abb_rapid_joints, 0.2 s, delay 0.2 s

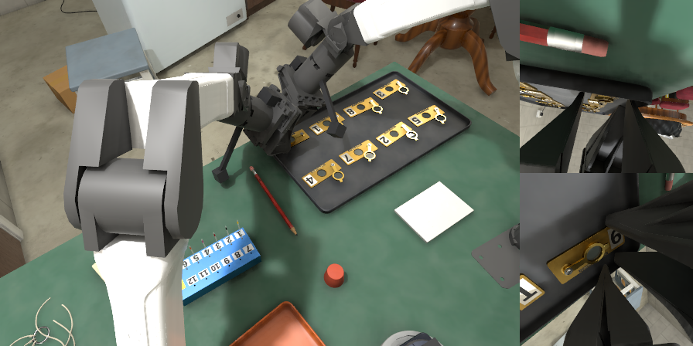R joints 18 30 96 25 65 26, 466 -74 24, 28 54 -79, -6 84 54, 0. L joints 34 36 88 23 55 -42, 444 -45 17, 5 -72 -69, 100 7 1, 43. Camera 14 167 548, 57 -21 -79, -44 -89 -8
T_ROB_R: MoveAbsJ [18.0,30.1,96.3,24.9,64.9,26.0], vmax, fine, tool0;
T_ROB_R: g_MoveTo 0.0;
T_ROB_L: MoveAbsJ [33.8,36.5,87.9,22.6,55.1,-41.8], vmax, fine, tool0;
T_ROB_L: g_MoveTo 43.0;

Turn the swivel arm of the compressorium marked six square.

T_ROB_R: MoveAbsJ [18.0,29.9,97.6,23.9,65.2,26.3], vmax, fine, tool0;
T_ROB_L: MoveAbsJ [33.8,36.2,88.6,22.0,55.1,-41.7], vmax, fine, tool0;
T_ROB_L: g_MoveTo 27.0;
